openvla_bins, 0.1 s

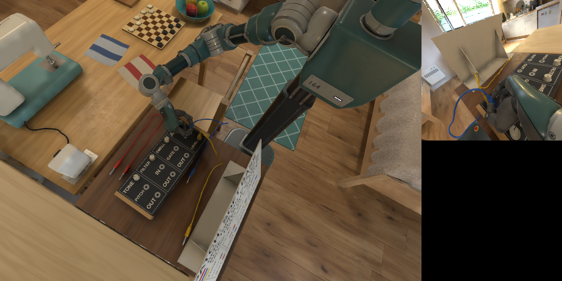R -69 -50 772, 75 27 60, -4 92 -38, 2, tips 18 35 106, 18 58 108, 7 45 63, -10 43 56, -22 42 51. Base. Camera 796, 13 -37 -92

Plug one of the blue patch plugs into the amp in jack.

127 129 130 128 128 128 0 128 128 128 128 128 128 128 128 128 128 128 128 128 128 128 128 128 128
